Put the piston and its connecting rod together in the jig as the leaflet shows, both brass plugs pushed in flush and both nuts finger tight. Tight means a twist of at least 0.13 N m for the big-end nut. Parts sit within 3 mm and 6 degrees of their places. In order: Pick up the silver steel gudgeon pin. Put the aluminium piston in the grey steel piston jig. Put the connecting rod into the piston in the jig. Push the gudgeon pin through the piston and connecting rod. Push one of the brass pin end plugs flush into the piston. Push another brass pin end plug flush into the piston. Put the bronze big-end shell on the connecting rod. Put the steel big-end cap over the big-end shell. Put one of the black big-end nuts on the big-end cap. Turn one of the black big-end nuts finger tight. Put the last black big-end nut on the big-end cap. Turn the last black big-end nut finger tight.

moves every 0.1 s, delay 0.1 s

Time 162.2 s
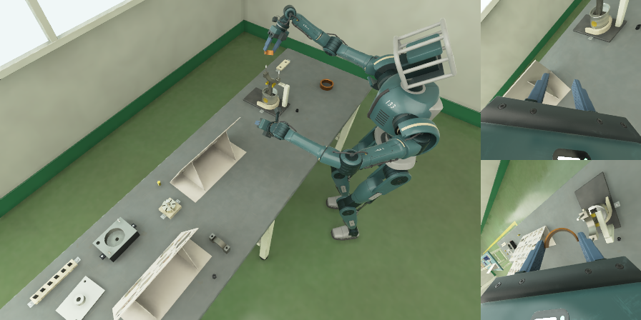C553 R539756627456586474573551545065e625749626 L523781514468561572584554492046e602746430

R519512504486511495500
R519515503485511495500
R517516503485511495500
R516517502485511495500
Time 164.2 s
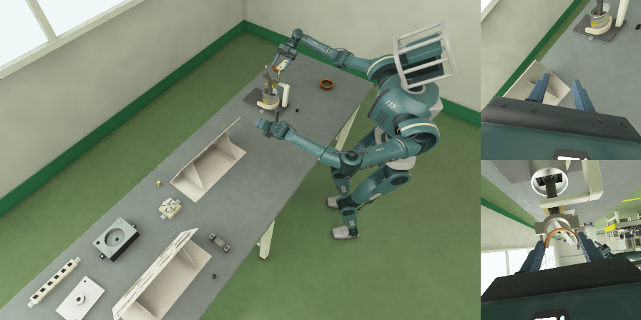C553 R552788632448552433580502439065e645775633 L523781515468561572584554492046e602746430

hold
R500500500
hold
R499501499
R495504493500500501500
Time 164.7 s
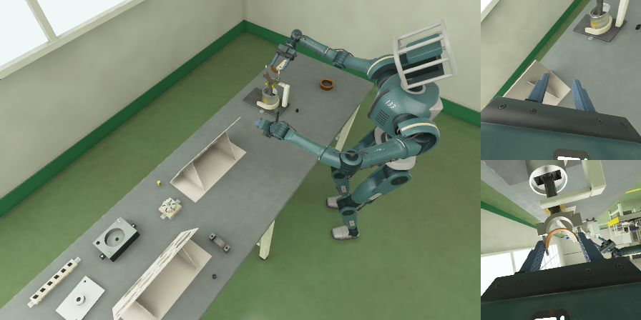C553 R551788632447551432579500438065e644775633 L523781514468561572584554492046e602746430

R490507487
R489511487500500501500
R491512490
R495514494500500501500
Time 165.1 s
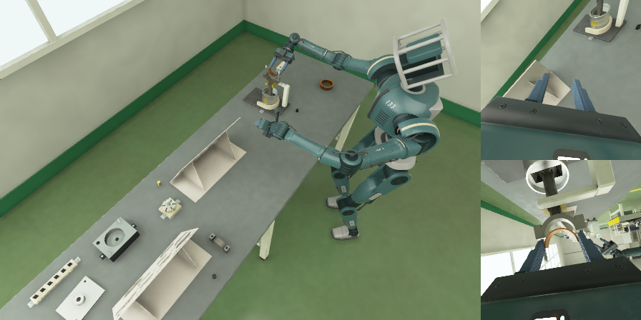C553 R547791627447551432579501438065e643777631 L523781514468561572584554492046e602746430

R498512498
R500510500
R500508500
R500505500
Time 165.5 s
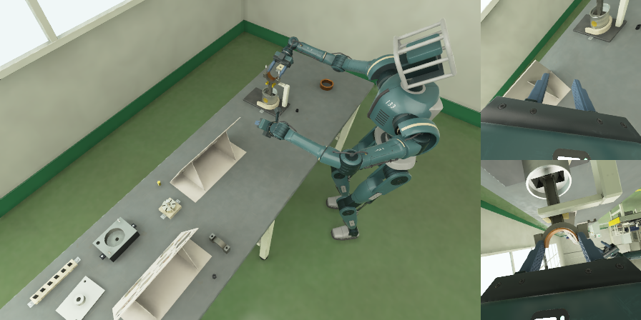C553 R547796626446550432579501438065e642779630 L523781515468561572584554492046e602746430

hold
hold
R500501500501500499511
hold
hold
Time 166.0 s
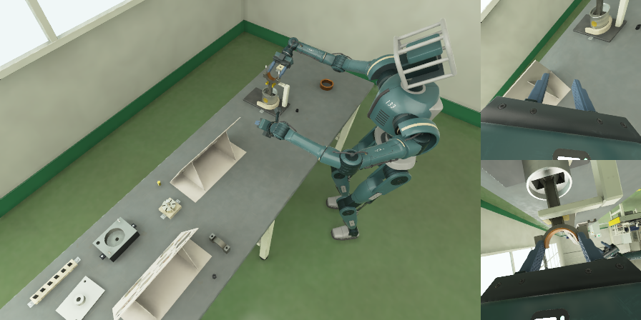C553 R547797626446551433579501438070e643779630 L523781514468561572584554492046e602746430

hold
R501500501
R505501506
R508502511
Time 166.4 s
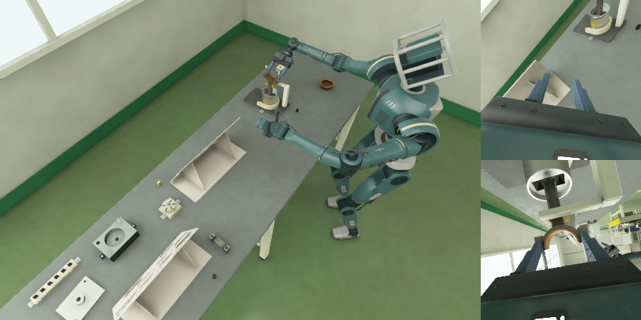C553 R547797627446551433579501438076e643779630 L523781514468561572584554492046e602746430

R507502509
R503501504
hold
R500500500500500500478
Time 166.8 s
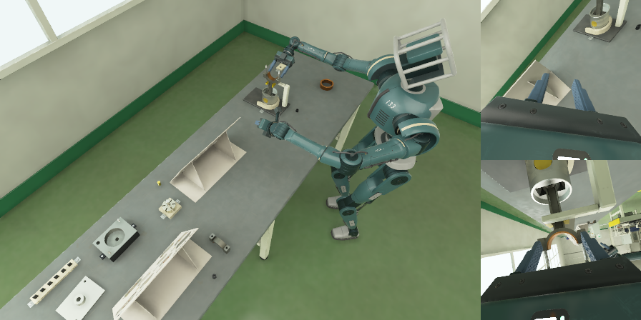C553 R549798630446551433579501438076e644779631 L523781514468561572584554492046e602746430

hold
hold
hold
R499500499
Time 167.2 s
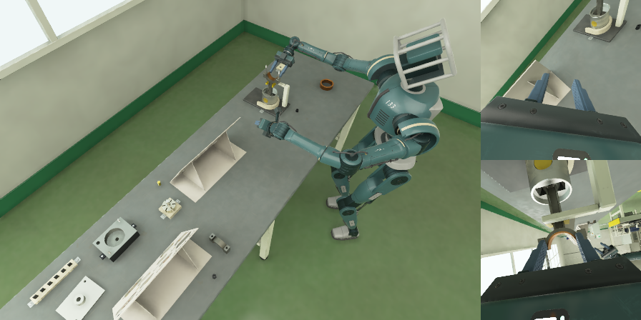C553 R549798630446551433579501438054e644779631 L523781514468561572584554492046e602746430

R497502497
R495504494
R494503492
R495501492
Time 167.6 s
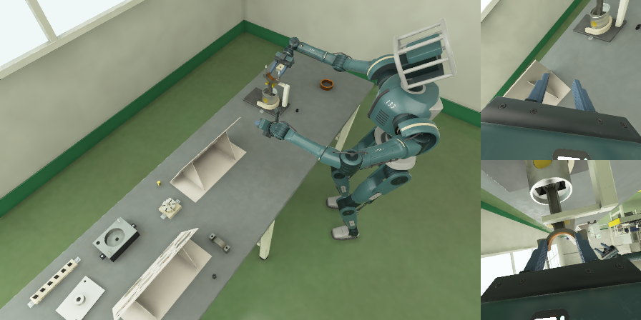C553 R548799628446551433579501438054e643780630 L523781514468561572584554492046e602746430

R497500495
R499500500
R504499506
R508498511
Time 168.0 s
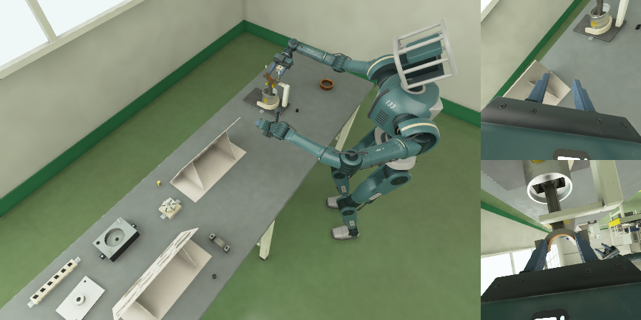C553 R547799627446551433579501438054e643780630 L523781514468561572584554492046e602746430

R512494515
R513492517
R512491515
R509493512
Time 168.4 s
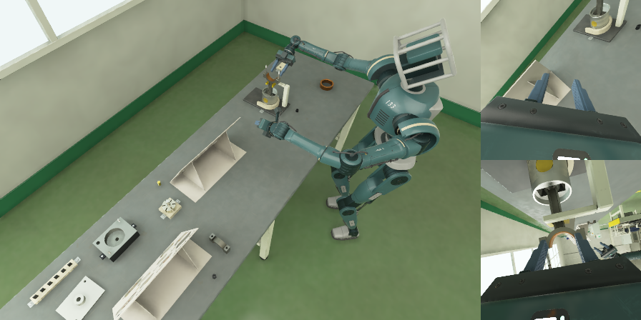C553 R551796632446551433579501438054e645778632 L523781514468561572584554492046e602746430

R505495507
hold
hold
hold
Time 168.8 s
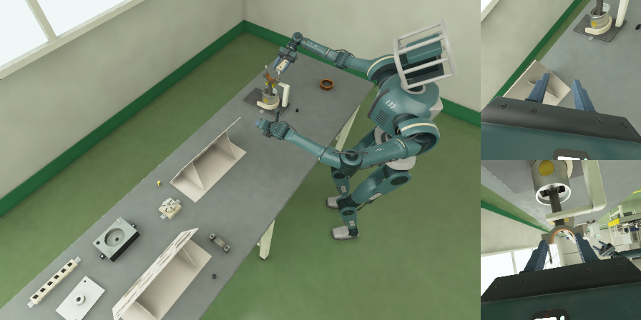C553 R554794636446551433579501438054e647777633 L523781514468561572584554492046e602746430

R498490497e498500499
R496478494e495497499
R491468490
R486462485
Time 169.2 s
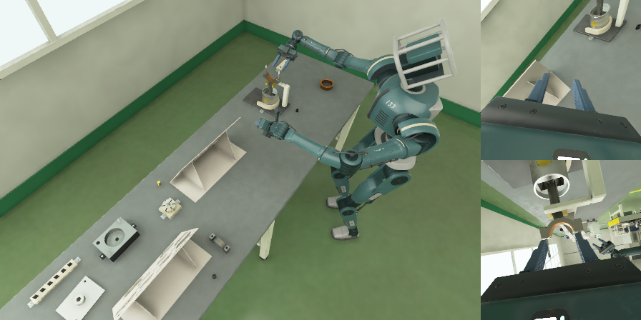C553 R552788634446551433579501438054e646776633 L523781515468561572584554492046e602746430

R482462479
R479465475
R476470473
R476476473
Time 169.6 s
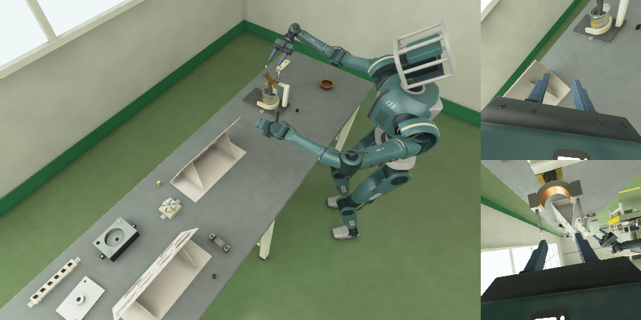C553 R543772624446551433579501438054e636769630 L523781514467561572584554492046e602746430

R479484476
R484491482
R491496490
hold
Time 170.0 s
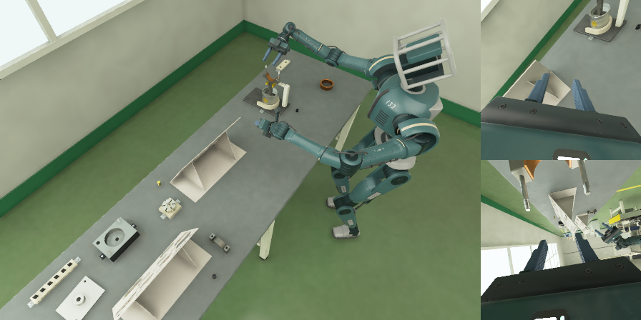C553 R536767616446551433579501438054e630767626 L523781514468561572584554492046e602746430

hold
hold
B502501501
B506506506
B511512513
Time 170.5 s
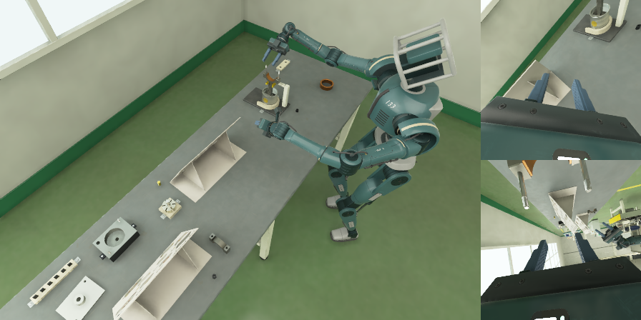C553 R535767615446551433579501438054e628767625 L522781514467561572584554493046e602746429

B517519520
B522525525
B526530530
B529533534
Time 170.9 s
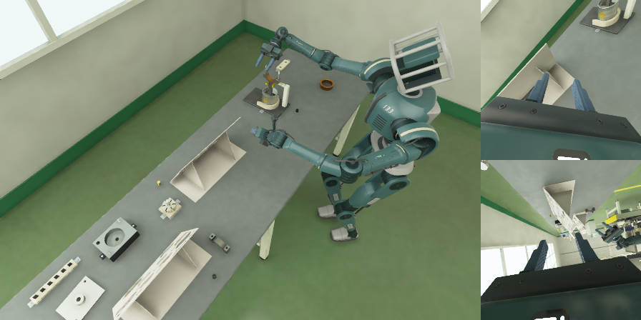C553 R524767600450551430582501442054e617767616 L516781498464561570584554497046e600746418

B531535536
B532536537
B532537537
B531536537
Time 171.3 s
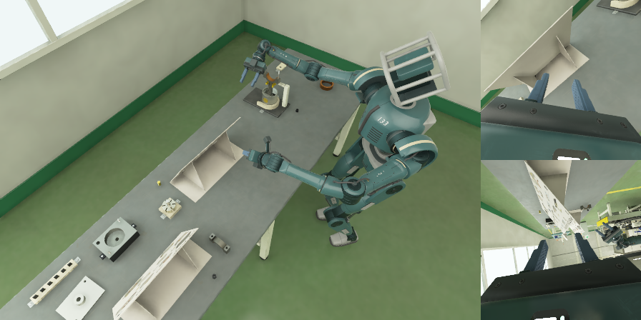C553 R500767563459551425588501453054e588767587 L504781461456561566584554507046e597746389

B528533534
B524528530
B521523524
B516517518
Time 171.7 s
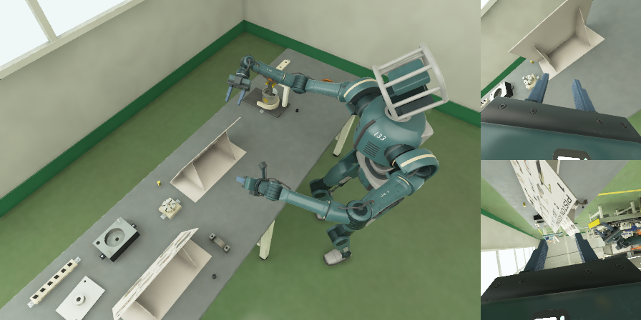C553 R485767534465551421592501460054e574767569 L499782433450561562583554514046e597746372

B510511512
B505505506
B509503508
B521507517
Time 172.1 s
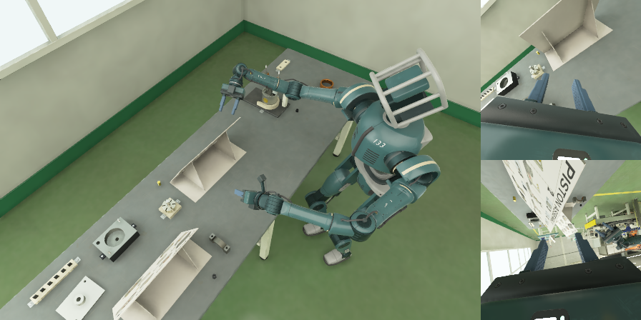C553 R479767521468551420593502464054e565767558 L497781420448561559583554518046e597746363

B536512529
B546516536
B547516538
B539514532
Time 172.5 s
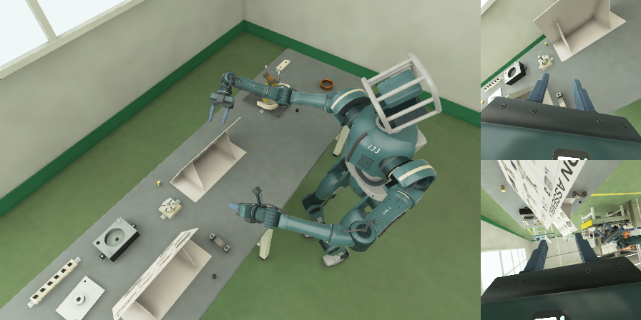C553 R462767496476551418596501472054e542767538 L488782397443561554581554525046e593746347

B525509521
hold
B501500501
hold
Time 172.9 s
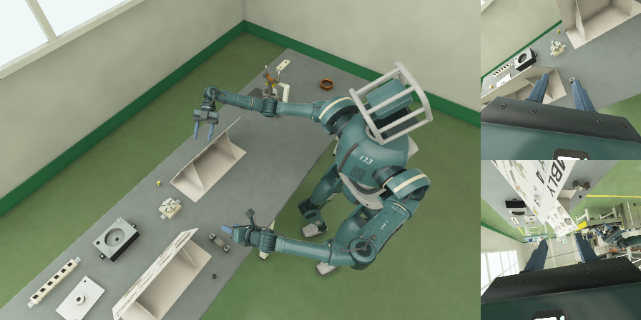C553 R452767479480551417597501478054e533767529 L484782382440561552579553529046e592746340

B502500502
B503501503
B505502504
B505502504
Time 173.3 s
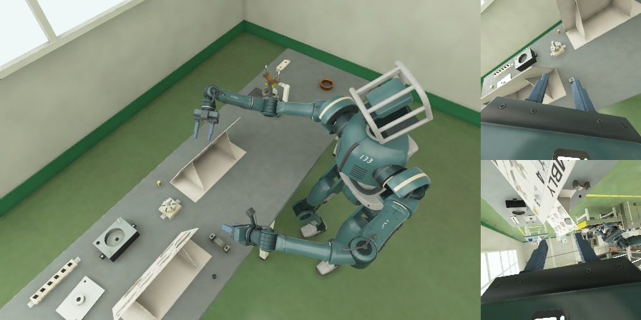C553 R452767479480551416598501478054e532767529 L484782382440561551579554529046e592746340

B506502505
B507502505
B508502506
B508502506
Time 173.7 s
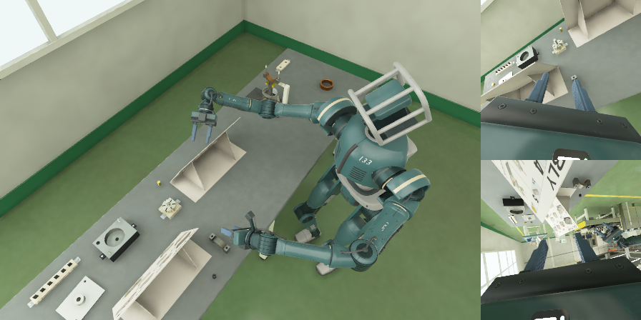C553 R450767474482551416598501479054e529767525 L483781378439561550579554530046e591746337

B508503507
B509503507
B510503508
B510503508
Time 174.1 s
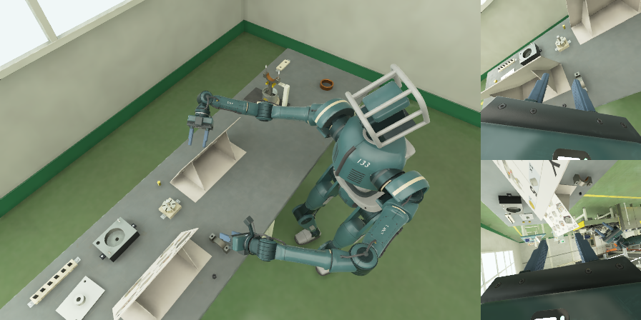C553 R446767468483551416598501481054e524767520 L482781372438561549578554532046e591746333

B510503508
B510503508
B510503509
B511503509
